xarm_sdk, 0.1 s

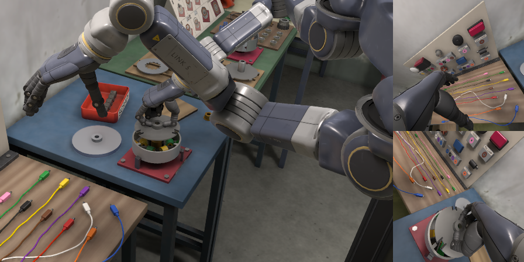R 466 -231 104, -1 0 -100, 99 13 -1, 14, tips 17 27 107, 18 66 108, 6 45 63, -10 42 56, -22 42 51. L 590 66 337, 0 0 -100, -100 0 0, 96, tips 15 12 123, 21 -106 124, 4 -106 125, -13 -107 122, -28 -104 102. Base. Camera 351 742 803, 1 -81 -58, -99 -8 9
right.set_servo_cartesian([466.5, -231.2, 104.2, -179.6, -0.1, 97.2])
right.set_gripper_position(121)
right.move_thumb(17.2, 26.8, 106.6)
right.move_index(18.1, 65.9, 108.1)
right.move_middle(6.1, 45.0, 62.6)
right.move_ring(-10.0, 42.2, 56.4)
right.move_little(-21.9, 41.6, 51.1)
left.set_servo_cartesian([590.2, 66.2, 337.3, 179.9, 0.1, -90.0])
left.set_gripper_position(850)
left.move_thumb(15.1, 12.0, 123.1)
left.move_index(21.1, -105.6, 124.2)
left.move_middle(4.0, -106.2, 125.3)
left.move_ring(-12.5, -106.9, 121.5)
left.move_little(-28.1, -104.4, 102.2)
base.move(0.0, 0.0, 0.0)

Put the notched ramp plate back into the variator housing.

right.set_servo_cartesian([466.7, -231.6, 102.5, -179.7, -0.1, 97.1])
right.set_gripper_position(0)
right.move_thumb(17.1, 32.7, 104.0)
right.move_index(18.5, 58.0, 105.0)
right.move_middle(6.1, 45.0, 62.5)
right.move_ring(-10.5, 41.6, 56.8)
right.move_little(-21.5, 41.7, 51.3)
left.set_servo_cartesian([590.0, 66.3, 337.2, 179.9, 0.1, -90.0])
base.move(-0.1, -0.1, 0.0)
